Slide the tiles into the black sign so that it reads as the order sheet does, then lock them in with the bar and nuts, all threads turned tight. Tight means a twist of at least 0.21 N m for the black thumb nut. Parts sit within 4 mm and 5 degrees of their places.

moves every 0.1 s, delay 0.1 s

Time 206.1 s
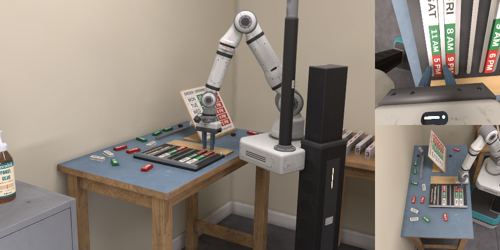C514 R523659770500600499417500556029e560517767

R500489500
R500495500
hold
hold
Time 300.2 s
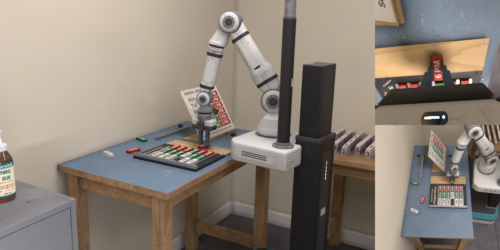C514 R520665798500600500583500444023e546519790

R498505498
R498503496
R497503494
R494503491
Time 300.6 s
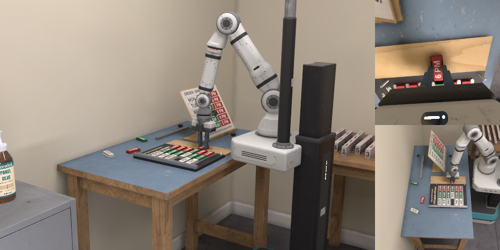C514 R519667798501600501582500443023e544519790

R493502489
R491502486
R489502483
R488502481
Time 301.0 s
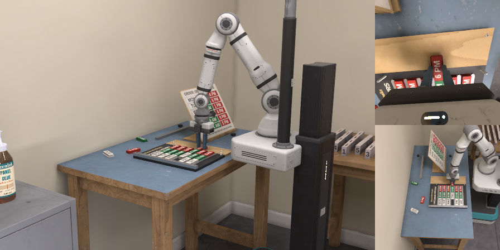C514 R516667794501600501583500443023e543520787

R487501480499500500500
R488501481
R488501482
R490501484
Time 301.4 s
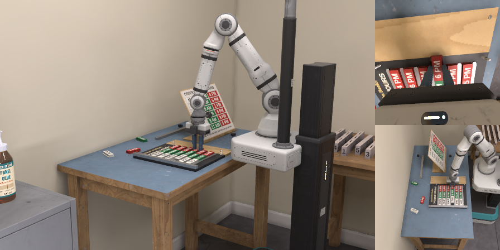C514 R510667786501600501583500444023e541521781

R492501487
R495501492
hold
hold
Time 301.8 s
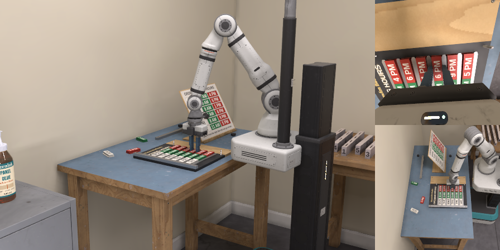C514 R508667782501600501582500443023e540521779

R499501498499500501510
R499501498499500501506
hold
hold
